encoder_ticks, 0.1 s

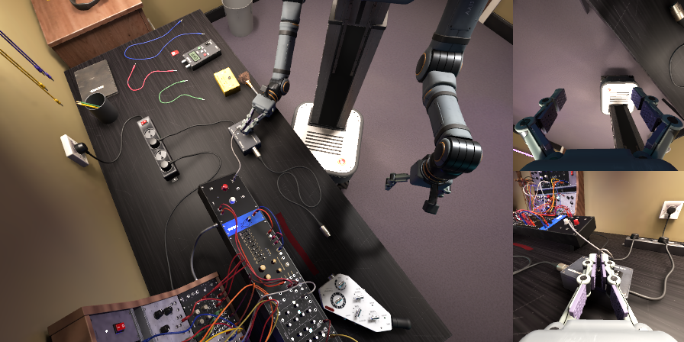R joints -32 3 80 30 46 160, 375 -313 63, 94 -33 1, -33 -94 1, 6. L joints 24 0 86 0 -109 0, 531 217 155, 0 0 -100, 0 -100 0, 106. Torso joints 794. Camera 871 -81 920, -37 -16 -92, -25 97 -7
1688,2083,2956,2391,2570,3869,6,2317,2048,3022,2047,805,2048,106,794

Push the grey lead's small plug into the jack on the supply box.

1698,2082,2934,2387,2575,3876,0,2319,2047,3019,2046,805,2048,106,793
